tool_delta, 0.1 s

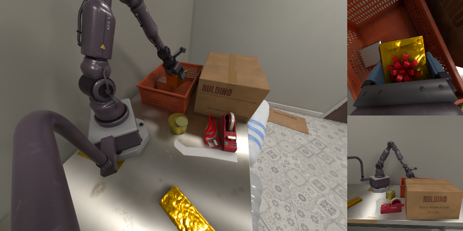R 20 338 679, 36 81 46, 78 0 -62, 84. Camera 527, 0 72 69, 100 0 0

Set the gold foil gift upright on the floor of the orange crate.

R476500550500500500497
